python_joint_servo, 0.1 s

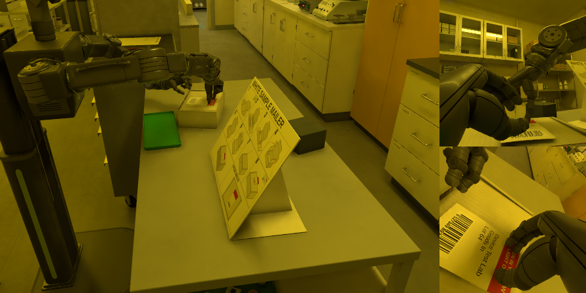R joints 97 5 -111 62 124 -40 -21, 587 103 86, -6 4 -100, 40 92 1, 31, tips 13 19 104, 19 63 105, 5 61 105, -8 34 55, -18 33 50. L joints 57 72 -90 118 81 30 22, 490 154 114, 38 -84 -38, -71 0 -71, 18, tips 13 -24 105, 20 -54 105, 5 -55 106, -8 -34 55, -17 -33 50. Torso joints 696. Base. Camera 414 -1241 621, 13 86 -49, 99 -16 -2
right.servo_j([1.701, 0.091, -1.945, 1.088, 2.158, -0.697, -0.368])
right.gripper.move(0.031)
right.move_thumb(0.013, 0.019, 0.104)
right.move_index(0.019, 0.063, 0.105)
right.move_middle(0.005, 0.061, 0.105)
right.move_ring(-0.008, 0.034, 0.055)
right.move_little(-0.018, 0.033, 0.050)
left.servo_j([0.995, 1.262, -1.570, 2.054, 1.405, 0.529, 0.389])
left.gripper.move(0.018)
left.move_thumb(0.013, -0.024, 0.105)
left.move_index(0.020, -0.054, 0.105)
left.move_middle(0.005, -0.055, 0.106)
left.move_ring(-0.008, -0.034, 0.055)
left.move_little(-0.017, -0.033, 0.050)
torso.move(0.696)
base.move(0.000, 0.000, 0.000)

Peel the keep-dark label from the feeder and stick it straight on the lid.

right.servo_j([1.692, 0.089, -1.946, 1.080, 2.158, -0.700, -0.375])
right.gripper.move(0.037)
right.move_thumb(0.012, 0.014, 0.104)
right.move_middle(0.005, 0.063, 0.107)
left.servo_j([1.078, 1.286, -1.565, 2.078, 1.291, 0.354, 0.397])
left.move_thumb(0.013, -0.023, 0.104)
left.move_index(0.020, -0.053, 0.105)
left.move_middle(0.005, -0.055, 0.105)
